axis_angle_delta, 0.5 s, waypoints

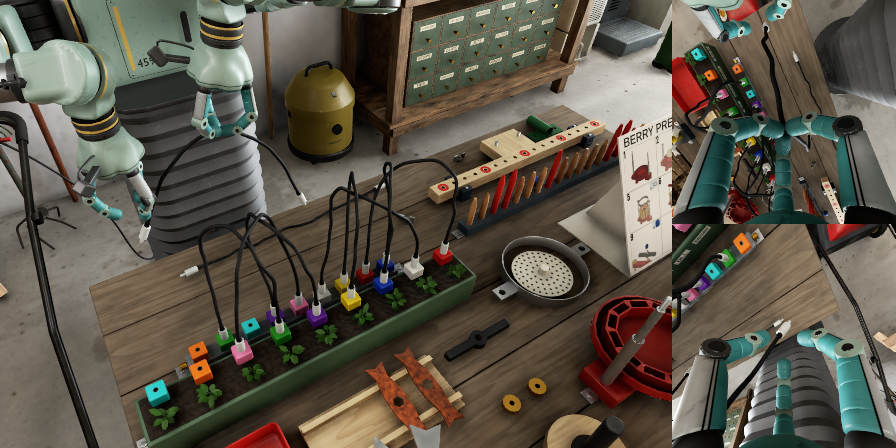R 420 -173 260, 0 2 -100, -89 -46 -1, 37, tips 0 -27 147, 23 13 146, -23 13 147. L 432 -11 354, 0 -21 -98, -100 -9 2, 3, tips 0 11 133, 6 -5 131, -7 -6 133. Base. Camera 1106 -185 802, -62 36 -70, 51 86 0

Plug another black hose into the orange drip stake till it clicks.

right position: -0.2 0.9 -5.5; rotation: 0.30 0.69 -0.65 1.1; gripper: 3.7; thumb: 0.0 0.0 0.0; index: 0.0 0.0 0.0; middle: 0.0 0.0 0.0
left position: -0.1 -0.1 0.1; rotation: 0.79 -0.58 -0.18 0.1; gripper: 0.0; thumb: 0.0 -0.7 -0.4; index: -0.7 0.6 -0.6; middle: 0.9 0.6 -0.7
base: 0.0 0.0 0.0
